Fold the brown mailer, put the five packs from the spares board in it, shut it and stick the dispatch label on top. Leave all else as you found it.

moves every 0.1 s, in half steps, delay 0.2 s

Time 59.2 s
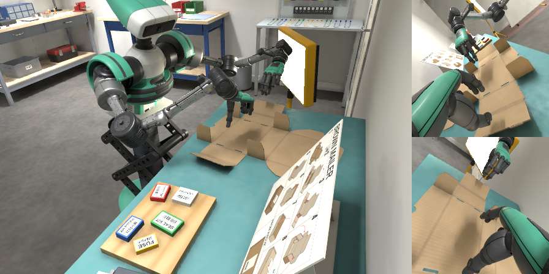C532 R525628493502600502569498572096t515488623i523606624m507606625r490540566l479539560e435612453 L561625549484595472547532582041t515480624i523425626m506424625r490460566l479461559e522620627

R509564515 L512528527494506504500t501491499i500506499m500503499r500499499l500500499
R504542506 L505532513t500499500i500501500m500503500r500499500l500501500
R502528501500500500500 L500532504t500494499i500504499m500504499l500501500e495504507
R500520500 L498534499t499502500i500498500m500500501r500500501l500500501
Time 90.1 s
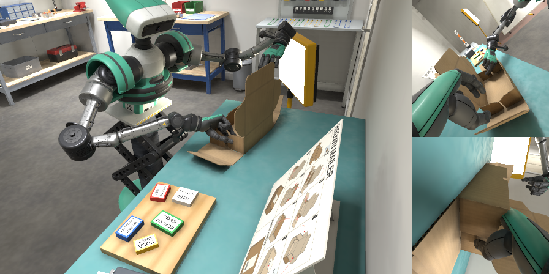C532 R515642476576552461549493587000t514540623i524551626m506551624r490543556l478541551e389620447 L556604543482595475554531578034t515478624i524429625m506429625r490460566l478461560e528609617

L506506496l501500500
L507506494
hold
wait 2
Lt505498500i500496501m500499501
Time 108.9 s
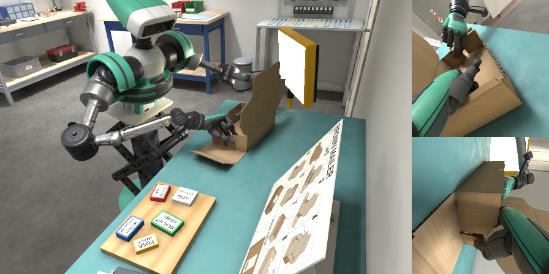C532 R516641475572559464549493587000t514540623i523550625m507552624r490543556l478541551e392619446 L541649521491599489558515580000t557397575i519469584m506467589r491470580l477468579e521627612

hold
L504506502497498501500
L503512499495498502500
L503518499494498504500
L503524499i500500501r500498508
L502530501496500505500r500496511
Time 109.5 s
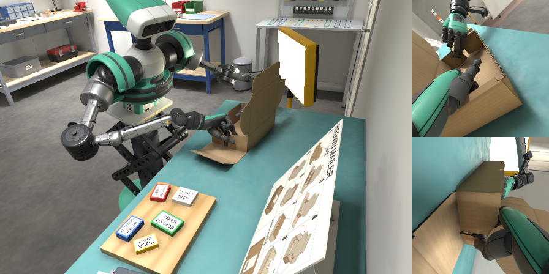C532 R516641475572559464549493587000t514540623i523550625m507552624r490543556l478541551e392619446 L541650520491599487557516580000t557397575i519469584m506467589r491470579l477468579e521628612

L502534501494500504500r500494512
L501540498493500506500r500499503
L501542498493500506500r500502497
R505502498500500500500 L504504500500500500500r500503495
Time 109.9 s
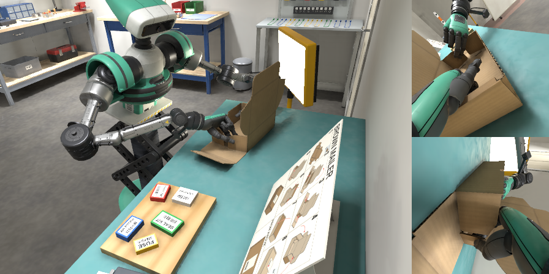C532 R516641475572559464549493587000t514540623i523550625m507552624r490543556l478541551e392619446 L541650520490598485557518580000t557397574i519469585m506467589r491466590l477468579e521628612

R505502498 Lr500502496
hold
hold
L500504500
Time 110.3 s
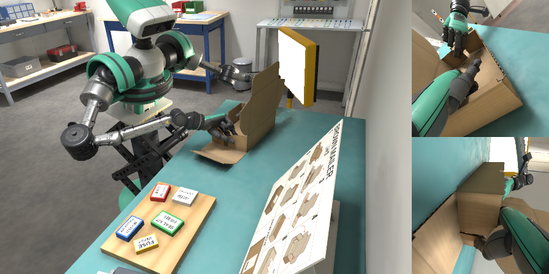C532 R517641475573558464549493587000t514540623i523550625m507552624r490543556l478541551e392619446 L541650520490599487557516581000t557397575i519469585m506467589r491469585l477468579e521628612

Rt508539477i495481491m498482489
R504502500t503519492i498491496m499491495
R505502504501502503500t500499500i501500500m500499500
R508502508499502502500t500499500i500501500m500501500
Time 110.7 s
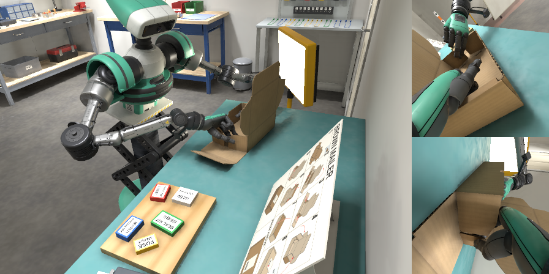C532 R517641475572559464549493587000t514539623i523551626m506552624r490543556l478541551e392619446 L541650520490599486557517580000t557397575i519469585m506467589r491469585l477468579e521628612

R508502508499502502500t500499500i500502500m500502500 L502506501
R508502508499502502500t500499500i500502500m500502500 L500508500
R508498508499502502500t500497500i500504500m500504500
R503474508507502509500t501490500i500514500m500510501r500499502l500499502
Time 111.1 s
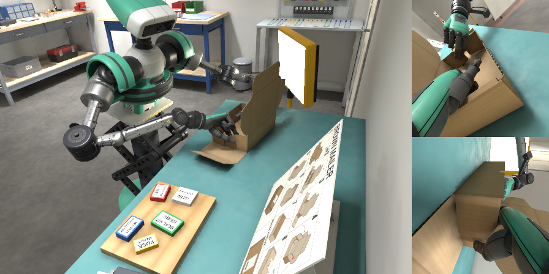C532 R518641476571559463550494586002t513537623i524552626m507554624r490543556l478541551e394620446 L541650519490598486557517580000t557397575i519469585m506467589r491469585l477468579e521628612

R496442505517502522500t501486500i500518500m500515501r500498506l500498505
R488424497524500530500t501487501i500515500m500514501r500500505l500499504 L500504500
R484428491528498531500t501493501r500499503 L499498497
R481438483531496530500r500500502l501500502 L496490494
